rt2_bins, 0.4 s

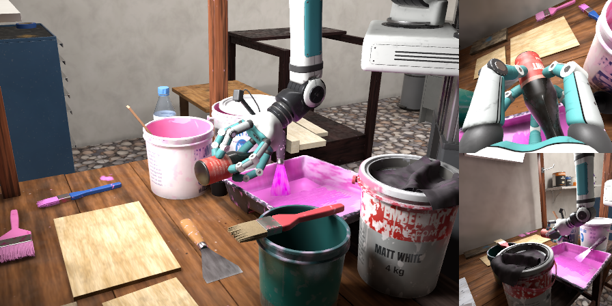R 422 386 141, 57 62 -55, -18 -56 -81, 57, tips 0 -35 145, 30 -9 144, 23 30 146, -23 29 146, -29 -10 144. Camera 125 1273 544, 29 -88 -38, -95 -31 0

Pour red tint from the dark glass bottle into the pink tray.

0 127 128 129 130 126 128 188 128 128 128 128 128 128 128 128 128 128 128 128 128 128 128
